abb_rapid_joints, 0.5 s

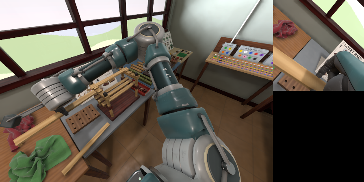R joints 115 30 -109 120 59 -67 88, 517 29 309, 13 3 -99, 97 20 13, 14, tips 15 27 124, 15 67 125, 6 45 63, -10 42 56, -22 42 51. Torso joints 725. Base. Camera 114 -57 670, 53 -48 -70, -67 -74 0
MoveAbsJ [114.6,29.9,-108.5,119.7,59.4,-67.1,88.3], vmax, fine, tool0;
g_MoveTo 13.5;
Set_thumb [15.3,27.3,124.3];
Set_index [15.2,67.0,125.2];
Set_middle [6.3,44.7,63.1];
Set_ring [-10.4,42.1,56.0];
Set_little [-21.8,41.5,51.2];
Set_torso [725.0];
Set_base [0.0,0.0,0.0];

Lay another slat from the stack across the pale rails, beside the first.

MoveAbsJ [120.0,47.3,-110.3,118.8,63.4,-61.3,71.8], vmax, fine, tool0;
g_MoveTo 0.0;
Set_thumb [16.0,41.4,120.5];
Set_index [17.1,53.3,121.4];
Set_middle [6.4,44.8,63.2];
Set_ring [-10.6,42.3,55.7];
Set_little [-21.2,40.7,51.9];
Set_torso [723.5];
Set_base [0.0,-0.2,0.0];
